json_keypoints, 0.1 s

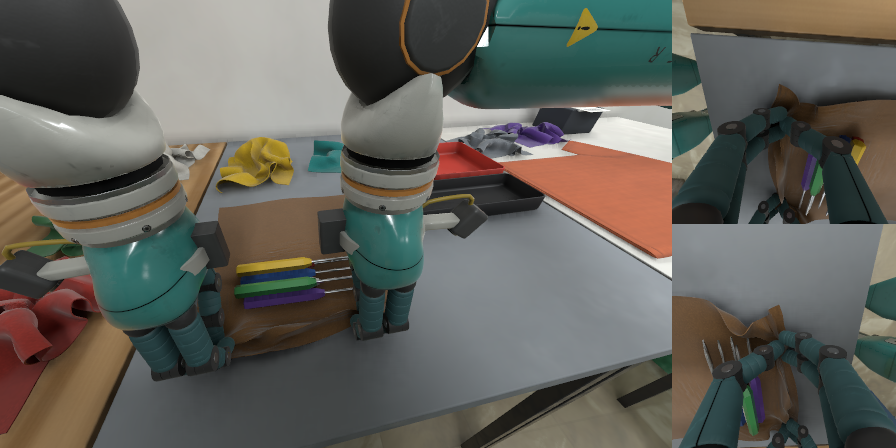R 325 -80 17, -1 0 -100, -100 2 1, 0, tips 0 -8 145, 12 3 147, -12 4 146. L 329 74 17, -1 0 -100, 100 0 -1, 0, tips 0 4 144, 12 -5 146, -12 -5 145. Base. Head -12 38. Camera 192 -18 248, 77 -17 -61, -21 -98 0
{"right": {"points": [325.9, -80.3, 137.3, 335.0, -80.5, 17.2, 315.0, -80.2, 17.4], "thumb": [0.0, -8.1, 145.4], "index": [11.5, 2.6, 146.8], "middle": [-11.5, 3.7, 146.2]}, "left": {"points": [330.0, 74.8, 137.0, 338.9, 74.4, 17.0, 318.9, 74.4, 17.1], "thumb": [0.0, 4.0, 144.4], "index": [11.5, -4.9, 146.4], "middle": [-11.5, -5.1, 145.0]}, "base": [0.0, 0.0, 0.000], "head": [-0.211, 0.661]}

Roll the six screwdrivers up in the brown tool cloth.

{"right": {"points": [326.1, -80.8, 135.0, 335.1, -81.4, 15.0, 315.1, -81.0, 15.1], "thumb": [0.0, 14.5, 132.7], "index": [11.5, -15.8, 137.0], "middle": [-11.5, -13.0, 137.4]}, "left": {"points": [330.2, 75.4, 134.6, 338.9, 75.1, 14.5, 318.9, 75.1, 14.7], "thumb": [0.0, -16.0, 132.4], "index": [11.5, 12.3, 137.5], "middle": [-11.5, 9.3, 137.8]}, "base": [-0.1, 0.1, 0.000]}
